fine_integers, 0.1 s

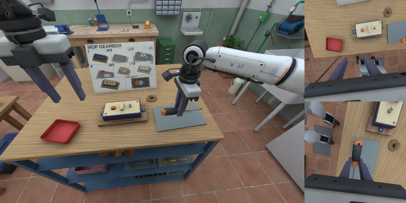R 502 -104 973, 0 4 -100, 98 20 1, 28. L 410 270 1129, 0 0 -100, 17 -98 0, 64. Camera 152 3 1371, 71 2 -70, 3 -100 0
50169,-10373,97346,-19674,-24165,-437,2781,41003,26974,112907,31281,2726,-54,6397

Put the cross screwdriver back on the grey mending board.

50702,-11310,93847,-19714,-24431,-26,0,40991,26938,112903,31270,2722,-59,6397
